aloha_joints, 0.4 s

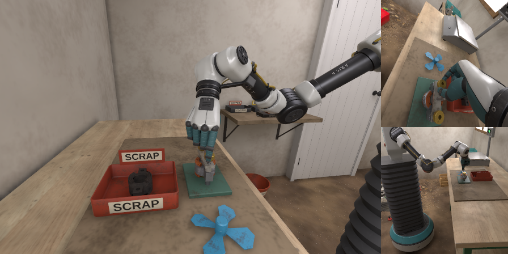R joints 29 37 92 63 -93 -38, 515 -364 113, 0 0 -100, 68 73 0, 11, tips 16 29 124, 16 64 125, 7 45 62, -10 43 56, -22 42 51. Torso joints 423. Base. Camera 759 -69 307, -51 -80 -31, -85 53 2
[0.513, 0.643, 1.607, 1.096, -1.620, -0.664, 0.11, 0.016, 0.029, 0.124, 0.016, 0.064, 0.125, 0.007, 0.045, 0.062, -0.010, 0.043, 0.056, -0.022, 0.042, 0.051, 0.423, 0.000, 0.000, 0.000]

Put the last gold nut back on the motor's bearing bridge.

[0.506, 0.642, 1.605, 1.094, -1.612, -0.669, 0.00, 0.017, 0.042, 0.121, 0.017, 0.052, 0.121, 0.007, 0.044, 0.063, -0.011, 0.043, 0.056, -0.022, 0.042, 0.051, 0.423, 0.000, 0.000, 0.000]
